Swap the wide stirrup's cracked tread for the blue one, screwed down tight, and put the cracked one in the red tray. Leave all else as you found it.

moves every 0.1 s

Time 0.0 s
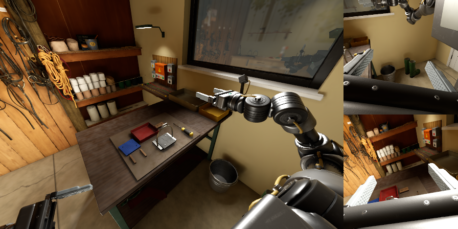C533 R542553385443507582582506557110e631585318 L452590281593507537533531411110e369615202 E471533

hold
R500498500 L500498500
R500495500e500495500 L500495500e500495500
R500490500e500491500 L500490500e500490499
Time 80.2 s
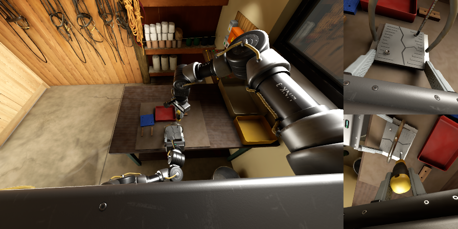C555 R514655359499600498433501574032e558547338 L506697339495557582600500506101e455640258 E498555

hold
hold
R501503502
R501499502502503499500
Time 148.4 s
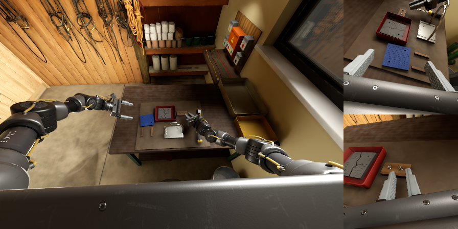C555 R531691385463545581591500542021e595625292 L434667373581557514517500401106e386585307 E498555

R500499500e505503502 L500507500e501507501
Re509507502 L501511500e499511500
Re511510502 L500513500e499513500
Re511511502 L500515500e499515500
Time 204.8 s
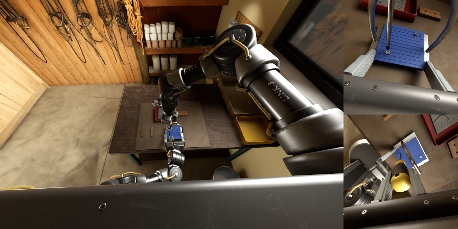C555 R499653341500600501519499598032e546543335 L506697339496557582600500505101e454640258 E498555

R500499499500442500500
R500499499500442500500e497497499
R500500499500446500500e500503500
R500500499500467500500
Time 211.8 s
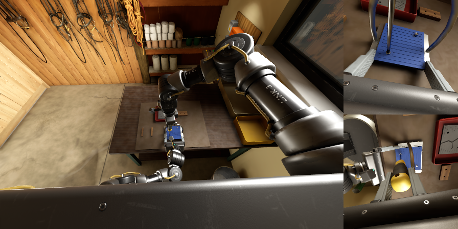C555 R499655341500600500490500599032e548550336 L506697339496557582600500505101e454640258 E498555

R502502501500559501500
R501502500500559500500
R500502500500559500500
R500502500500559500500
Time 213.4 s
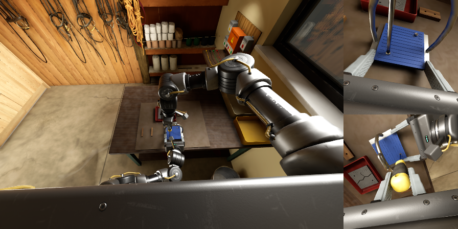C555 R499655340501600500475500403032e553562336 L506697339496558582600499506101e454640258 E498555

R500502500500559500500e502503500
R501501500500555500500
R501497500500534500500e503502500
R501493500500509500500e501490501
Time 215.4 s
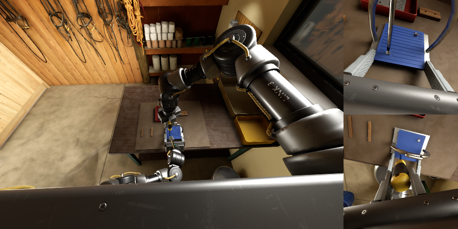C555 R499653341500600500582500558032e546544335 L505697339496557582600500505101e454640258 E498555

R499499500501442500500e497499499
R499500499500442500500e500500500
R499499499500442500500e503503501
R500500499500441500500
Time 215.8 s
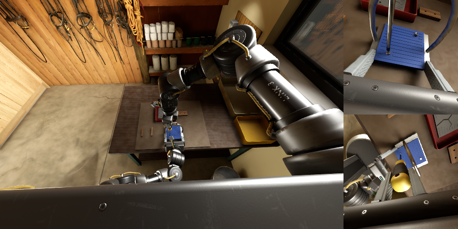C555 R499653340500600500508500600032e546544335 L506697339496557582600500505101e454640258 E498555

R500500500500442500500e496495499
R500500499500446500500e500501500
R500499499500466500500
R500499500500488500500
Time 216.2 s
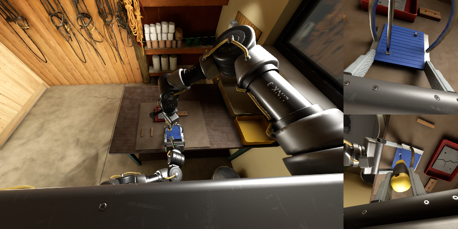C555 R499653340500600500440500580032e546544335 L506697339496557582600500506101e454640258 E498555

R500500500
hold
R500500500500500500500
R500501500
R500503500
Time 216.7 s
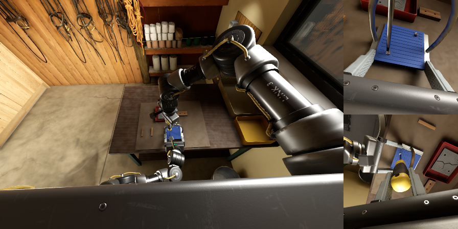C555 R499654340500600500439500579032e546544335 L506697339496557582600500506101e454640258 E498555

R500505500
R500506500500504500500
R500504500500524500500
R500502500500546500500
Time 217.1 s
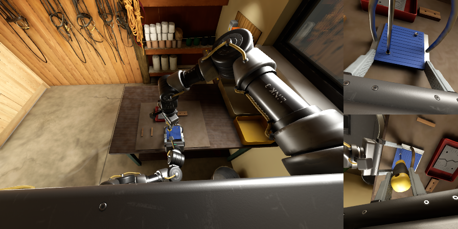C555 R499655341500600500451500587032e546547335 L506697339496557582600500505101e454640258 E498555

R501502501500556501500
R502502501500558501500
R501502500500559500500
R501502500500559500500
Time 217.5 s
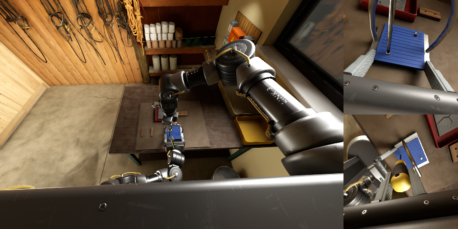C555 R499655341500600500533500594032e550554336 L505697339496557582600500506101e454640258 E498555

R501502500500559500500
R501502500500559500500
R500502500500559500500
R500502500500559500500e504513499
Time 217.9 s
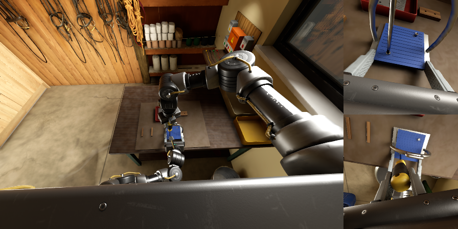C555 R499655340500600500593500536032e553561336 L506697339496557582600500505101e454640258 E498555

R500502500500559500500e500504500
R500502500500559500500e500502500
R500502500500559500500e500501500
R500502500500559500500e499499500
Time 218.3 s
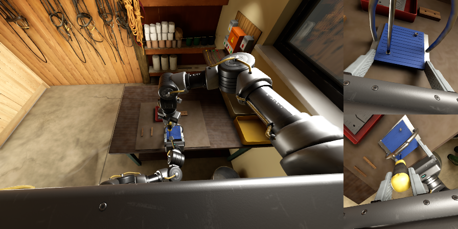C555 R499655340501600500587499452032e553561336 L506697339496557582600500505101e454640258 E498555

R500502500500559500500e500501500
R500502500501559500500e499500500
R500502500501560500500
R500502501500559500500e500501500
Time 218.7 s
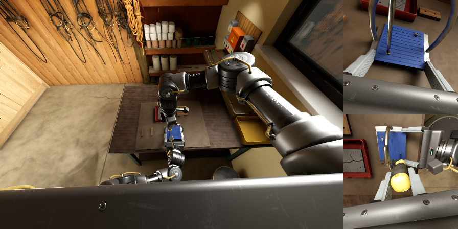C555 R499655340501600500519500402032e553562336 L506697339496557582600500505101e454640258 E498555

R500502501500559500500
R500502501500559500500e499500500
R500502500501558500500
R500502500501555500500e503508499
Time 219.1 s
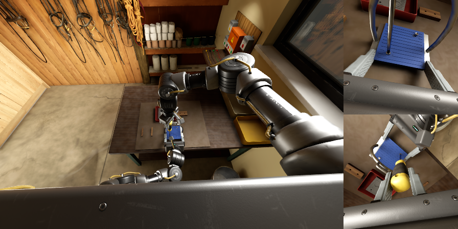C555 R499655340500600499437500423032e553562336 L505697339496557582600500505101e454640258 E498555

R501502500500535500500
R501502501500513501500
R501502500
hold
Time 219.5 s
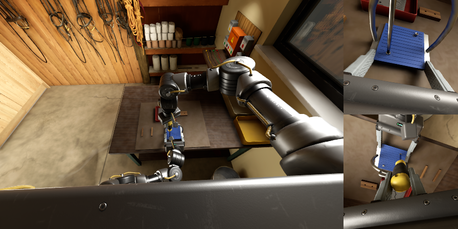C555 R499655340500600499416499445032e555564336 L505697339496557582600500506101e454640258 E498555

hold
R500497500
R500494500500496500500e496487502
R500494500500476500500e495480502
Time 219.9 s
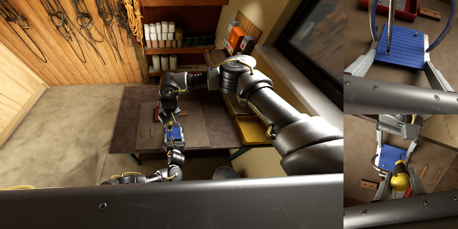C555 R499654340500600500417499444032e554561336 L506697339496557582600500506101e454640257 E498555

R500497500500455500500e494481501
R500498500500444500500
R501499500500442500500
R501500500501442500500
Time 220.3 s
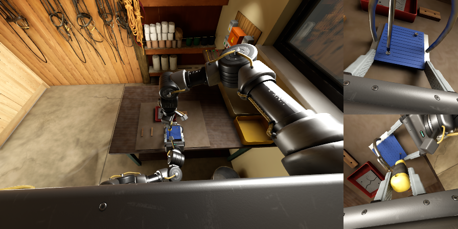C555 R499653340500600499479499402032e552555336 L506697339496557582600500505101e454640258 E498555

R500500500501442500500
R500499500500442499500
R500499501500442499500
R500499501500442500500e491484498
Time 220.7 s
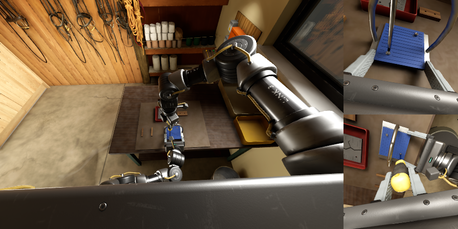C555 R499653340501600500561499421032e549549336 L506697339496557582600500505101e454640258 E498555

R500500500500442500500
R500499500500442500500
R500499500500442500500e496493499
R500500500500442500500e500500500
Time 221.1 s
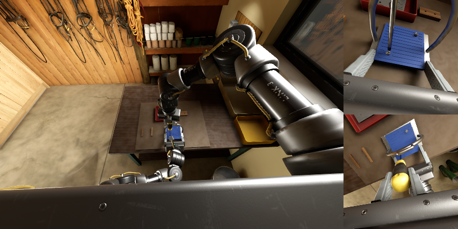C555 R499653341501600500600499496032e546544335 L506697339496557582600500505101e454640258 E498555

R499500501500441501500e501502500
R499500500500442501500e501501500
R500499500500442500500e500499500
R500500499500442500500e500500500
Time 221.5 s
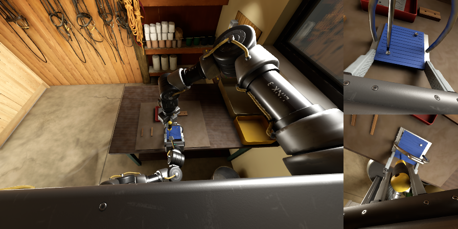C555 R499653341500600500567500574032e546544335 L506697339496557582600500505101e454640258 E498555

R499500499500442500500e500500500
R499500499500442500500e500500500
R500499500500441500500e500500500
R500499500500442500500e500500500
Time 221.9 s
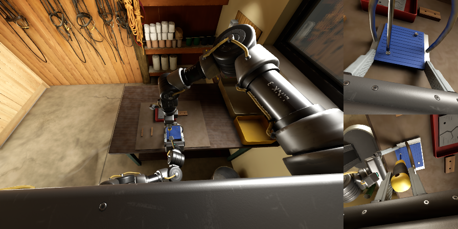C555 R499653340500600500487500599032e546544335 L506697339496557582600500505101e454640258 E498555

R500499499500445500500e500501500
R500500499500466500500
R500500500500488500500
hold
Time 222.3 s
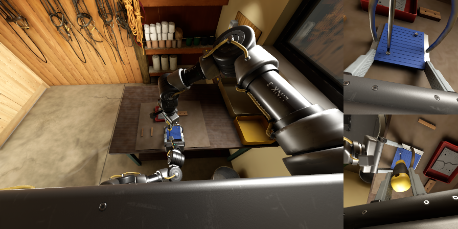C555 R499654340500600500439500579032e546544335 L506697339496557582600500506101e454640258 E498555

hold
R500501500
R500503499
R500505499
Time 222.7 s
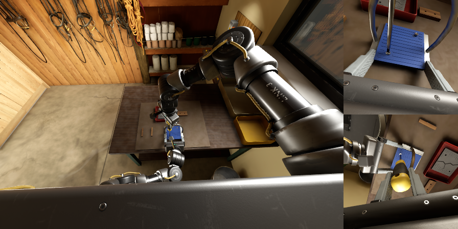C555 R499654340500600500439500579032e546545335 L506697339496557582600500506101e454640258 E498555

R500506500500503500500
R500505500500522500500
R500503500500542500500
R501503501500552501500
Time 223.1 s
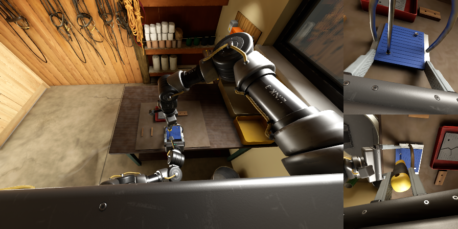C555 R499655341500600500476500597032e547548335 L506697339496557582600500505101e454640258 E498555

R502503501500554501500
R502503500500554501500
R501503500500554500500
R500503500500553500500
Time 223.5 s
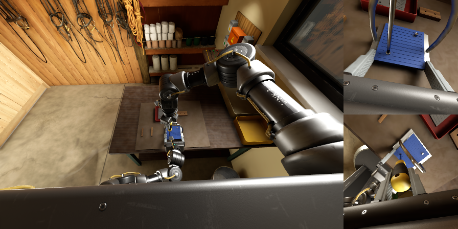C555 R499655341500600500552500585032e551555336 L505697339496557582600500506101e454640258 E498555

R501503500500553500500
R501503500500554500500
R501503500500555500500
R500503500500555500500e503511499
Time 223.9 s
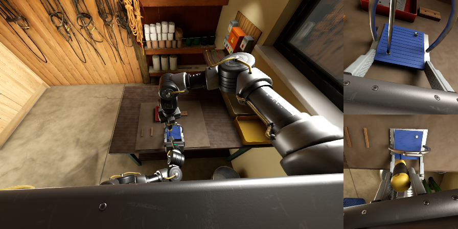C555 R499655340500600500598500522032e553561336 L505697339496557582600500505101e454640258 E498555

R500503500500554500500e499502500
R500503500500554500500e499501500
R501503500500551500500e500500500
R501503501500532500500
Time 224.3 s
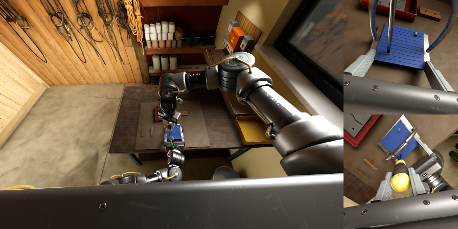C555 R499655340500600500587499451032e553561336 L506697339496557582600499505101e454640258 E498555

R501503501500512500500
hold
hold
R500503500501525500500e500502500
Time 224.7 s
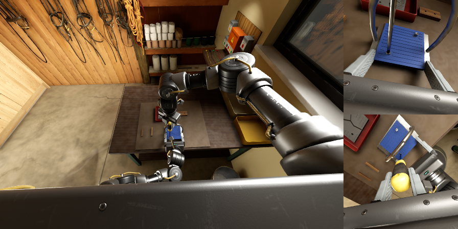C555 R499655341500600500583499444032e553561336 L506697339496557582600499505101e454640258 E498555

R501503500501549500500e500502500
R501503500500558500500e500503500
R500503500500560500500e502505499
R500503500500560500500e500501500
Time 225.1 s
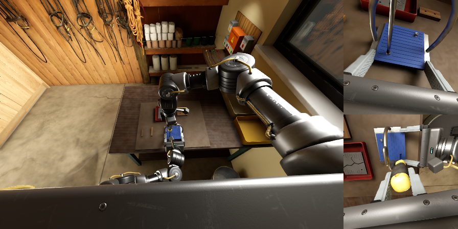C555 R499655340500600500513500401032e554562336 L505697339496557582600499505101e454640258 E498555

R500503500500560500500e500502500
R500503500500560500500e499502500
R500503500500556500500
R500503500500536500500e502505499
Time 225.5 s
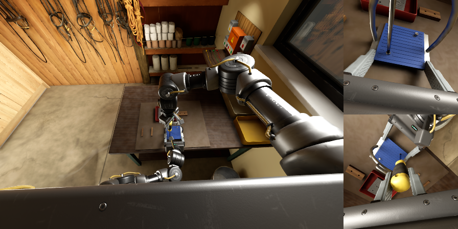C555 R499655340500600500438500422032e554562336 L506697339496557582600499505101e454640258 E498555

R501503500500514500500
hold
hold
R500503500500513500500
